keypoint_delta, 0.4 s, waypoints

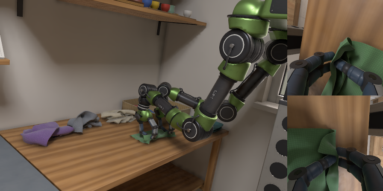R 206 506 1332, 43 81 -40, 59 -58 -56, 0, tips 0 -6 141, 12 9 144, -12 9 145. L 105 505 1225, 43 81 -39, -73 57 38, 0, tips 0 6 141, 12 -9 144, -12 -9 145. Base. Camera 533, 3 23 97, 99 -13 0

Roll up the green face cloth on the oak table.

R497501504500499499500499499t500515492i500486493m500485493 L495501504501500499501500499t500485492i500514493m500515493 B500500500
